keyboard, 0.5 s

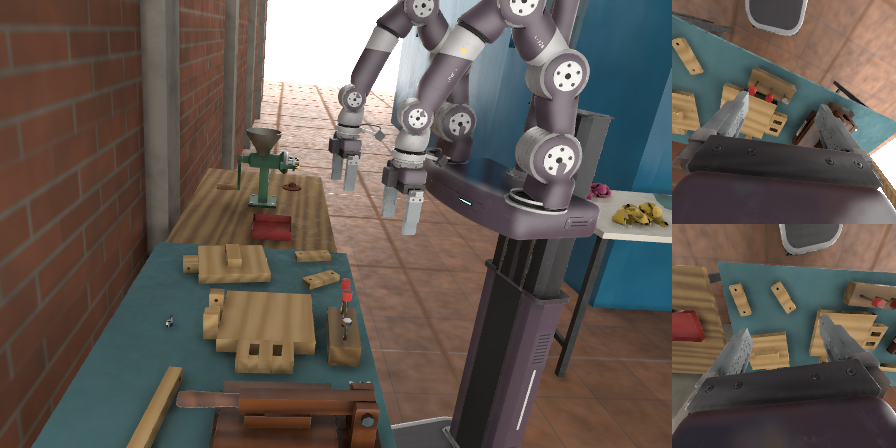R 57 369 1321, 0 100 0, 32 0 -95, 94. L 172 356 1008, 0 100 0, 32 0 -95, 94. Base. Camera 683, 4 35 94, 99 -10 0

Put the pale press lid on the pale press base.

R> d4 r1 w2 L> d4 r2 w2 B 29 4 0.7
